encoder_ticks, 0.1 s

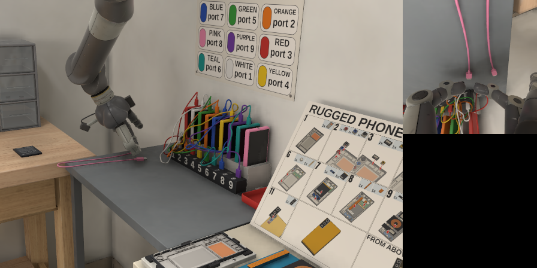R joints 26 81 52 98 83 -74 -119, 696 50 38, 42 -29 -86, 68 73 9, 15, tips 0 -21 158, 30 125 157, 0 18 160, -30 125 157. Torso joints 914. Base. Camera -263 -810 473, 80 53 -29, 56 -83 4
2339,2965,2639,3158,2987,1211,689,15,0,-21,158,30,125,157,0,18,160,-30,125,157,914,0,0,2048

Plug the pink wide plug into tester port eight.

2352,2973,2640,3159,2969,1235,678,15,0,-21,158,30,124,157,0,18,160,-30,125,157,914,0,0,2048
